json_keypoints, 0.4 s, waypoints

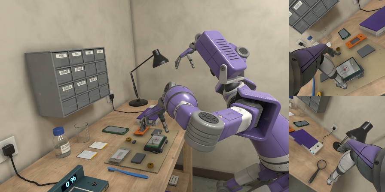R 377 -423 313, 0 0 -100, 100 0 0, 96, tips 15 -12 123, 21 106 124, 4 106 125, -13 107 122. L 470 175 98, 0 0 -100, -100 10 0, 96, tips 16 12 123, 24 -106 124, 6 -106 125, -10 -40 66. Base. Camera 248 986 497, 30 -92 -26, -96 -29 -8
{"right": {"points": [376.9, -423.1, 432.8, 318.9, -423.1, 312.8, 434.9, -423.1, 312.8], "thumb": [14.9, -12.0, 123.1], "index": [21.1, 105.6, 124.2], "middle": [3.9, 106.3, 125.3], "ring": [-12.6, 106.7, 121.6]}, "left": {"points": [470.4, 174.5, 218.0, 412.3, 180.5, 98.2, 527.8, 169.3, 97.8], "thumb": [15.6, 12.2, 123.0], "index": [23.7, -105.8, 124.1], "middle": [6.2, -105.6, 125.5], "ring": [-10.2, -40.0, 66.2]}, "base": [0.0, 0.0, 0.000]}

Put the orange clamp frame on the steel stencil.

{"right": {"points": [376.9, -423.1, 432.7, 318.9, -423.1, 312.7, 434.9, -423.1, 312.7]}, "left": {"points": [506.2, 131.6, 218.2, 457.9, 136.6, 98.4, 553.7, 127.3, 98.0], "thumb": [15.3, -2.2, 124.4], "index": [23.5, -93.7, 125.3], "middle": [6.3, -97.0, 125.1], "ring": [-10.2, -40.0, 66.3]}, "base": [0.0, 0.2, 0.000]}
